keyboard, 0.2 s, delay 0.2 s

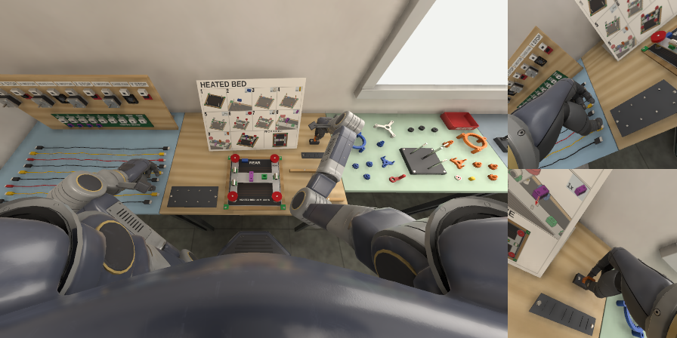R 294 632 492, 0 100 0, 0 0 100, 0, tips 15 38 124, 16 54 126, 7 44 66, -9 40 58, -21 40 53. L -340 534 228, 0 100 0, -1 0 -100, 21, tips 15 -22 124, 16 -72 126, 6 -43 74, -10 -40 66, -21 -39 59. Base. Head 0 63. Camera 685, 0 89 45, 100 0 0

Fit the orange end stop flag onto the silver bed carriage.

R> a36 r9 s30 k1 middle 0 1 -1 ring -1 1 -1 L> x1
